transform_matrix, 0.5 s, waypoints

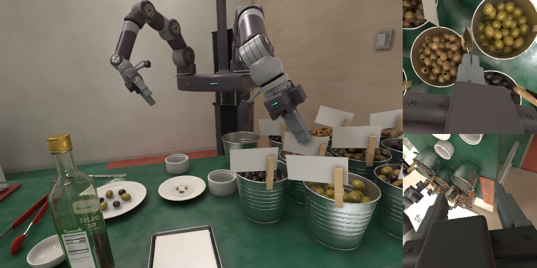R 456 -45 270, -3 73 -68, -61 -55 -57, 72. L 514 569 203, -16 46 -87, 99 4 -17, 0. Camera 1052 690 376, -75 -60 -29, -61 79 -7
right matrix: 0.793 -0.608 -0.026 0.456 -0.400 -0.553 0.731 -0.045 -0.459 -0.569 -0.682 0.270; gripper: 0.072
left matrix: 0.043 0.985 -0.164 0.514 0.889 0.037 0.456 0.569 0.456 -0.166 -0.875 0.203; gripper: 0.000

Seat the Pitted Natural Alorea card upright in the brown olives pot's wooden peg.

right matrix: 0.793 -0.609 -0.026 0.456 -0.400 -0.552 0.731 -0.045 -0.459 -0.570 -0.682 0.270
left matrix: 0.043 0.985 -0.167 0.514 0.890 0.038 0.454 0.569 0.454 -0.168 -0.875 0.201
